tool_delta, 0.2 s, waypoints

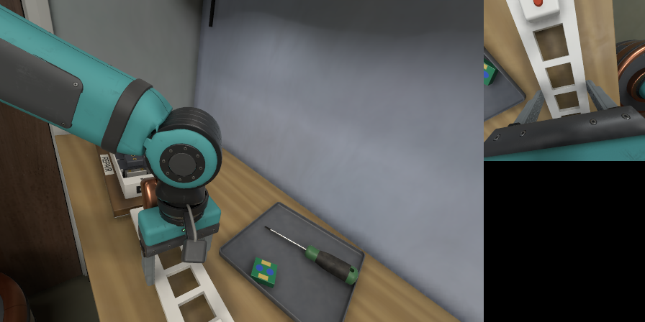R -46 344 249, 0 100 0, -82 0 -57, 80. Camera 389, 9 45 89, 98 -19 0

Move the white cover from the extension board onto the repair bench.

R500500525500500500494
